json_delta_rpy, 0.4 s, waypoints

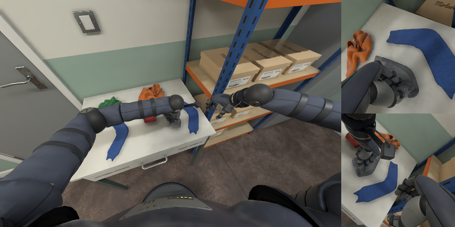R 459 -251 963, 0 0 -100, 91 42 0, 44, tips 15 17 124, 21 76 125, 4 76 125, -13 77 122, -27 79 109. L 498 -68 850, -24 0 -97, -97 -2 24, 1, tips 14 -40 124, 23 -56 126, 3 -55 125, -13 -49 121, -28 -51 110. Base. Head -5 52. Camera 125 -7 1409, 61 -5 -79, -9 -100 0

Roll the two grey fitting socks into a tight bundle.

{"right": {"position": {"x": -0.1, "y": 0.4, "z": -0.7}, "thumb": {"thumb_x": -0.1, "thumb_y": 0.1, "thumb_z": 0.0}, "index": {"index_x": 0.0, "index_y": -0.1, "index_z": 0.0}, "middle": {"middle_x": 0.2, "middle_y": 0.5, "middle_z": -0.8}, "ring": {"ring_x": 0.0, "ring_y": 0.5, "ring_z": 0.0}, "little": {"little_x": 0.2, "little_y": -0.3, "little_z": 0.4}}, "left": {"position": {"x": 21.9, "y": 5.6, "z": 9.9}, "rotation": {"roll": -0.1, "pitch": 8.6, "yaw": 8.1}, "grip": 0.00, "thumb": {"thumb_x": 5.9, "thumb_y": -35.3, "thumb_z": -19.0}, "index": {"index_x": -3.4, "index_y": 22.3, "index_z": -10.2}, "middle": {"middle_x": 1.5, "middle_y": 9.1, "middle_z": -4.3}, "ring": {"ring_x": 0.2, "ring_y": -0.3, "ring_z": 0.6}, "little": {"little_x": 0.9, "little_y": -0.8, "little_z": -0.1}}, "head": {"pan": 0.1, "tilt": 0.0}}
